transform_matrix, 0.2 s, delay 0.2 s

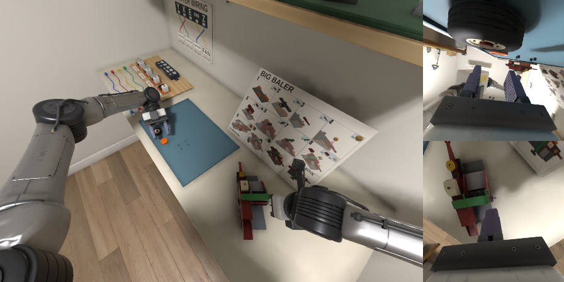R 432 -55 127, 28 19 -94, 55 -83 0, 0. L 457 460 60, -49 -72 -49, 83 -56 0, 46. Base. Head 34 54. Camera 221 40 599, 49 33 -81, 55 -83 0
right matrix: 0.785 0.551 0.283 0.432 0.518 -0.835 0.187 -0.055 0.339 0.000 -0.941 0.127; gripper: 0.000
left matrix: 0.279 0.828 -0.486 0.457 0.407 -0.560 -0.722 0.460 -0.870 0.003 -0.493 0.060; gripper: 0.046
base: 0.000 0.000 0.000
head: 0.587 0.941

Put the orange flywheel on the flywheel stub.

left matrix: 0.280 0.827 -0.487 0.457 0.412 -0.562 -0.717 0.459 -0.867 0.000 -0.498 0.053
